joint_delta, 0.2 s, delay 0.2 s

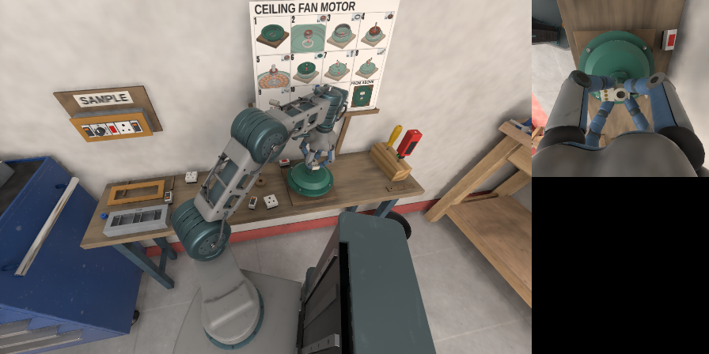R joints 51 78 37 64 -19 76 3, -102 -530 151, 4 -8 -100, -40 -91 6, 31, tips 0 -28 157, 21 0 156, 0 22 156, -30 0 157. Torso joints 510. Base. Head -78 48. Camera -44 85 701, 14 -66 -74, -98 -21 0

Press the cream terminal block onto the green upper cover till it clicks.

R495504506500509494492485t500513495i493496497m498492497r521496491 B500500500 E500500
